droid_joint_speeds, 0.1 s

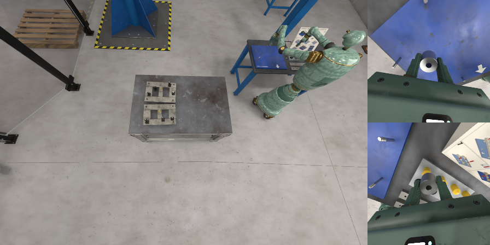R joints 76 0 -56 54 95 -125 42, 598 -36 886, 0 0 -100, 71 -71 0, 36. L joints 65 32 -31 64 96 -135 14, 599 373 886, 0 0 -100, -71 -71 0, 36. Torso joints 289. Base. Camera -982 1724 2161, 30 -6 -95, -2 -100 5

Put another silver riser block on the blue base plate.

[0.00, 0.00, 0.01, -0.03, -0.01, 0.02, -0.03, 1.00, 0.01, -0.02, -0.01, -0.03, -0.02, 0.01, -0.01, 1.00, 0.000, 0.015, 0.228, 0.01]
